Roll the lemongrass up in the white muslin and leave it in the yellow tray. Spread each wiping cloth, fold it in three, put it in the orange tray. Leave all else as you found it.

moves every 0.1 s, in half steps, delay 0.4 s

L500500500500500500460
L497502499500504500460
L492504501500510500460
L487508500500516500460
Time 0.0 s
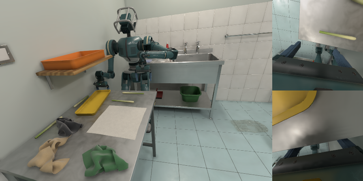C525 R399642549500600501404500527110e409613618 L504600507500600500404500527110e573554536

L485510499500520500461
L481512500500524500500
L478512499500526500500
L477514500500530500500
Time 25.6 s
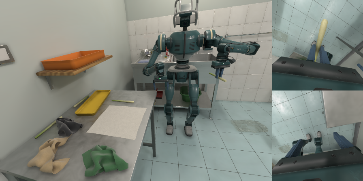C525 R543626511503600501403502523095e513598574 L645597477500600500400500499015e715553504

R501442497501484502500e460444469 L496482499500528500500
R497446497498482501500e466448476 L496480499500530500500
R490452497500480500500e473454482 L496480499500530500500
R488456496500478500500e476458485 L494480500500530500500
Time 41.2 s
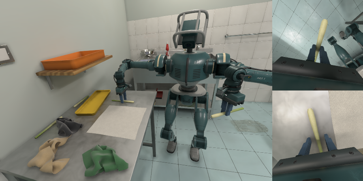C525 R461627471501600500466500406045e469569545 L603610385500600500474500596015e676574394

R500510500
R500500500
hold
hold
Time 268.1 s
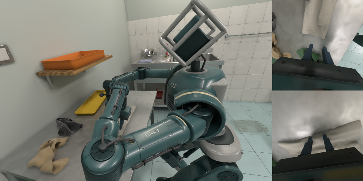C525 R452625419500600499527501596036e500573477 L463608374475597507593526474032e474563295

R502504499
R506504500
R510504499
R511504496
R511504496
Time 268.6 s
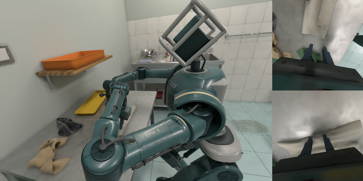C525 R452625419500600499527501596036e500573478 L463608374475597507593526474032e474563295

R513504495
R513504495
R513504495
R512504498
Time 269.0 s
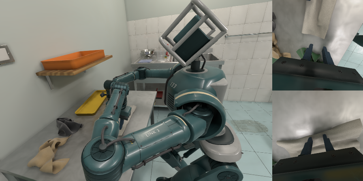C525 R454625418500600499527501596036e500573478 L463608374475597507593526474032e474563295

R511504496
R511504496
R513504495
R514502497
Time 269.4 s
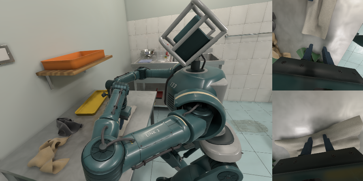C525 R456625418499600499527501596036e501574479 L463608374475597507593526474032e474563295

R512502498
R511504496
R511502496
R511502496
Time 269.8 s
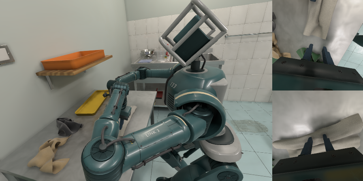C525 R459625417500600499527501596036e501574480 L463608374475597507593526474032e474563295

R511504496
R513504495
R513504495
R513504495
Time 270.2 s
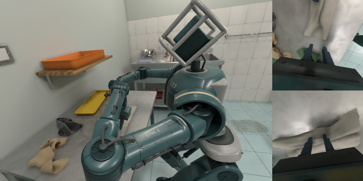C525 R461624416500600500527501596036e501574481 L463608374475597507593526474032e474563295

R511504496
R509502497
hold
hold
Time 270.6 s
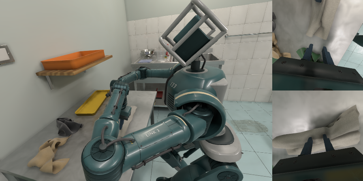C525 R464624416500600500527500596036e502574481 L463608374475597507593526474032e474563295

hold
hold
hold
hold
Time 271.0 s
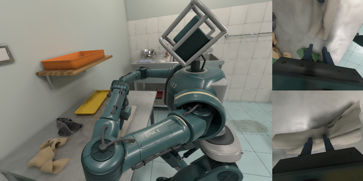C525 R465624415500600500527501596036e502574481 L463608374475597507593526474032e474563295

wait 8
L497500499499500498540
L495502498505502496540
L493502498512502492540
L489502498520502489540
L484504497525504485535
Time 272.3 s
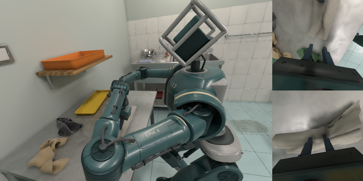C525 R465624415500600499527501596036e502574481 L463608374475597507593526474033e474563295

L484506495528504482500
L484504495530504481500
L483502493530506481500
L481502494530506481500
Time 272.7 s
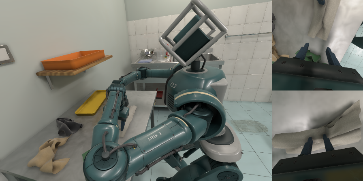C525 R465624415500600499527501596036e502574482 L461608373482597517594522475068e479567288

L481502494530504481500
L481502494530504481500
L481502494529504480500
L481500494530504481500
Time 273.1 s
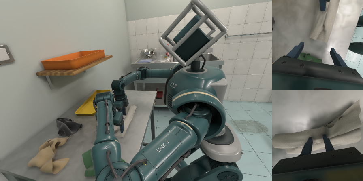C525 R465624415500600499527501596036e502574482 L457609372496592538596514475090e485571280

L483500493528504482500
L485498494525504485500
L488500496520502489500
L490500497514502491500
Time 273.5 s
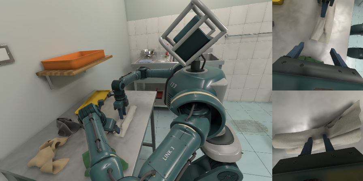C525 R465624415500600499527501596036e502574482 L453609371510581557597506475090e489575276

L493500498509500495500
hold
R502502499 L500500500500500500500
hold
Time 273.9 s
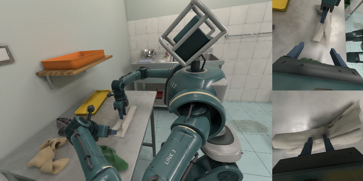C525 R465624415500600499527501596036e502574482 L450609369519569570596501473090e491578276

L500500500
hold
hold
hold
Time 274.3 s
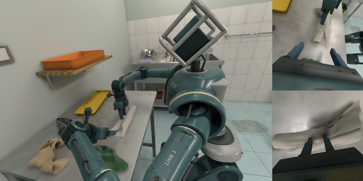C525 R465624415500600499527501596036e502574482 L450609369520567572596500473090e491578276

hold
R500488500
R500474500
R500464500502498499500
R500462500502496499500
R499470503500492500500
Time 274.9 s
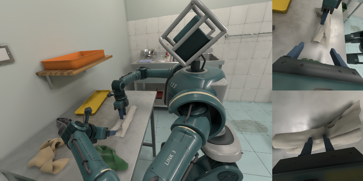C525 R465624415500600500527500596036e502574481 L450609369520567572596500473090e491578276

R499482509500486500500
R496490514500478500500
R496492514500474500500
R497494516500472500500
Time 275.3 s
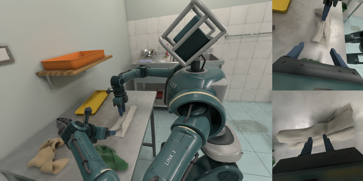C525 R465616415500600500524500597036e502570481 L450609369520567572596500473090e491578276

R496492518500470500500
R496492518500470500500
R498492518502470499500
R498494518502470499500
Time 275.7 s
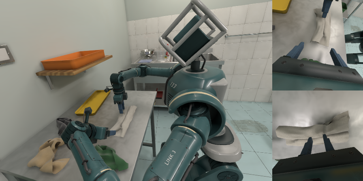C525 R465614418500600500506500600036e503570483 L450609369520567572596500473090e491578276

R496494518501470502500
R495492516501470502500e508488512
R495492516500470500500 Le498490501
R495492516500470500500
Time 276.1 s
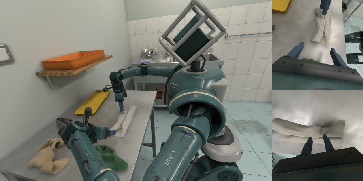C525 R464613422501600501484499599036e504569485 L450609369520567572596500473090e491578276

R496494518500470500500
R498496520500470500500
R498496520500470500500
R498498520500470500500
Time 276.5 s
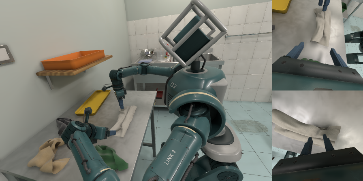C525 R463611426500600500462500592036e505567487 L450609369520567572596500473090e491577275

R496500520500470500500
R497500522501470502500
R497500522501470502500
R497500522500470500500
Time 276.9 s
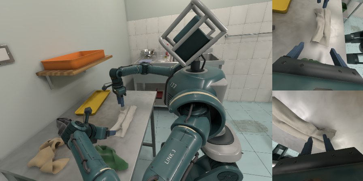C525 R462610430500600500442500581036e507568490 L450609369520567572596500473090e491577275

R497500522500470500500
R499500522502470499500
R499500522502470499500
R498500520500472500500
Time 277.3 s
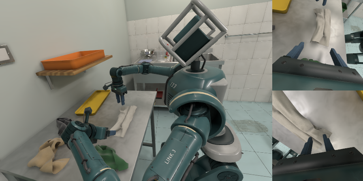C525 R461610435500600500425500566036e509568492 L450609369520567572596500473090e491577275

R498500520500474500500
R498500518500478500500
R497500516501480502500
R498500511501482502500
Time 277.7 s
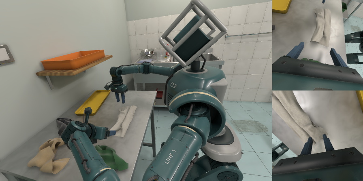C525 R461610439500600500413500548036e511569494 L450609369520567572596500473090e491577275

R499500511500484500500
R499500511500488500500
R501500508500490500500e503492503
hold
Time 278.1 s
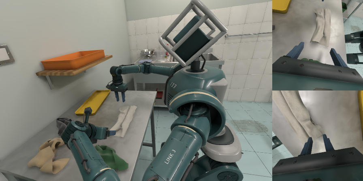C525 R461610443499600500406499534036e512569496 L450609369520567572596500473090e491577275

R500500500500498500500
hold
hold
hold
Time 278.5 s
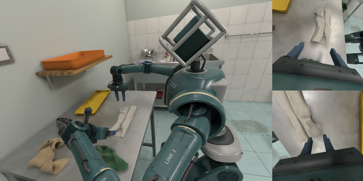C525 R461610444500600500404500527036e513568497 L450609369520567571596500473090e491577275

R500500500500506500496 L501500502496500501496
R501500497500512500500 L501502504494500500500
R501502496500518500500 L499502504490500501496
R502502495500520500500 L499502504489500504500
R502502495500522500500 L500502506489500504496
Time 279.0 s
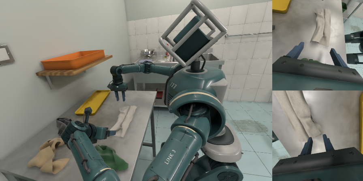C525 R460610444500600500404500528032e513568497 L450609369520568571596500473086e490577276

R502502495500526500500 L501502508487500505500
R502504493499530498500 L501502508485500505496
R502504493499532498500 L503504508484500503500
R502502495500532500500 L501504508484500503496
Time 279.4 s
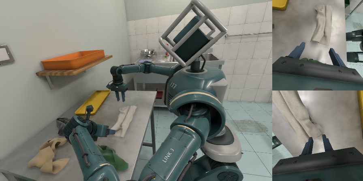C525 R461611443499600500409499542032e513569497 L450610370519573565596500473078e488576277

R504502494500534500500 L499502509483500506500
R504504492498534501500 L501502508483500506496
R504504492498534501500 L501502508482500504500
R502502493500534500500 L501502508482500504496
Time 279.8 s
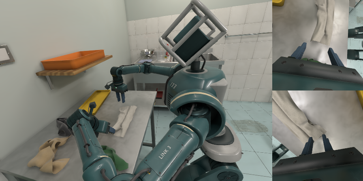C525 R461611442500600501421500561032e512569496 L450610372516581557596500473070e485575281

R502502493500534500500 L501502508483500506500
R504504492499534498500 L501504508483500506496
R504504492499532498500 L501502508483500506500
R504504492500532500500e500496500 L499502509482500504500
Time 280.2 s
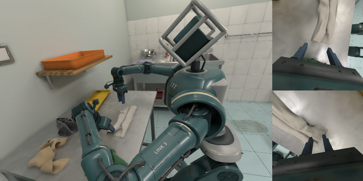C525 R462612440500600500440500580032e512570496 L450611374514588545596499473062e481573285

R504504492500534500500 L501502508482500504500
R502504493500534500500 L501502508483500506500
R502504493500534500500 L501502508483500506500
R504502492500534500500 L499500509483500506497
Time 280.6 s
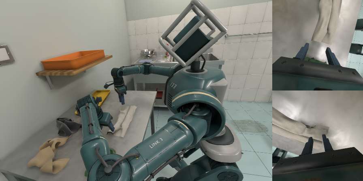C525 R463613439500600500461500592032e511570495 L450611376510594534596499473058e477570290

R504502492498534501500 L499500509483500506500
R504504492498532501500 L501500508482500504500
R502504495499532498500 L500500506482500504500
R502502495499530498500 L500500506485500505500
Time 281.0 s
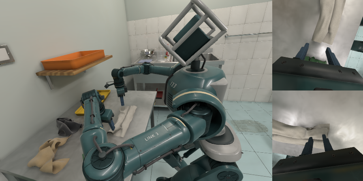C525 R464614437500600501486499599032e511570495 L450611378506597521596500473055e473568296

R502502495500526500500 L500500506487500505500
R502502495500522500500 L500500506489500504500
R501502496500520500500e499494498 L499500504491500503500
R501502496500516500500 L501500502492500503500
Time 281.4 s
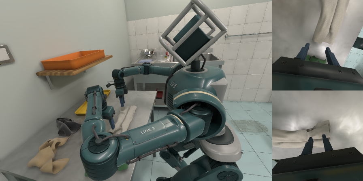C525 R464614436500600500510500600032e510571494 L450612379503600509596500473055e470565302

R501500497500512500500 L501500502492500503500
hold
R500500500500502500500
hold
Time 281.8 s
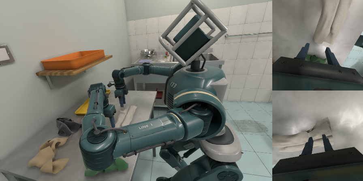C525 R465615435500600500524500597032e510570494 L450611380501600502596500473055e469564306

hold
hold
R505518502
R510534505
R513544508
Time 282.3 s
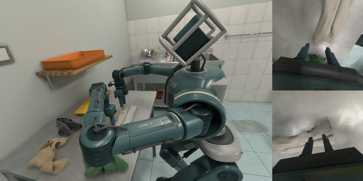C525 R465615435500600500527500596032e510570494 L450611380500600500596500473055e468563307

R513538506
R508524504
hold
hold
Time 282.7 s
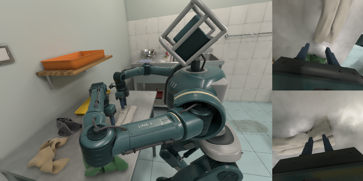C525 R466620436500600500527500596032e512573496 L450611380500600500596500473055e468563307

hold
R500500500
R500502500
R500504500
R500504500
R500504500
R500506500
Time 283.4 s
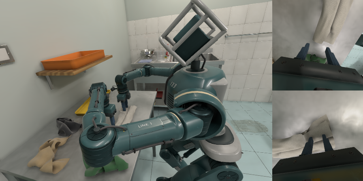C525 R467624436500600500527500596032e512575496 L450611380500600500596500473055e468563307

R500506500500500500497
hold
hold
hold
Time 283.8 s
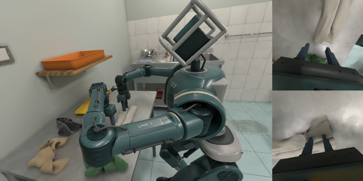C525 R467624436500600500527500596032e512575496 L450611380500600500596500473055e468563307

hold
R501504502
hold
hold
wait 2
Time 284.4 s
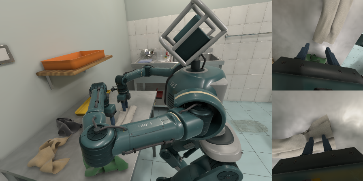C525 R467624436500600500527501596029e513575497 L450611380500600500596500473055e468564307

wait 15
R501504502500500500494
hold
R501504502502500499494
hold
R500504500500500500494
hold
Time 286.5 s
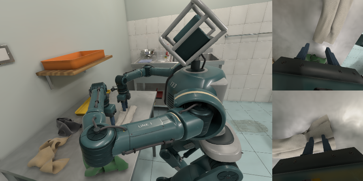C525 R467624436500600499527501596023e513575497 L450611380500600500596500473055e468563307

R500506500500500500496
R500504500
R500504500502500499497
hold
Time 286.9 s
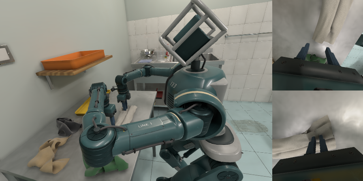C525 R467624436500600499527501596012e513575497 L450611380500600500596500473055e468563307

hold
hold
R500504500500500500497
hold
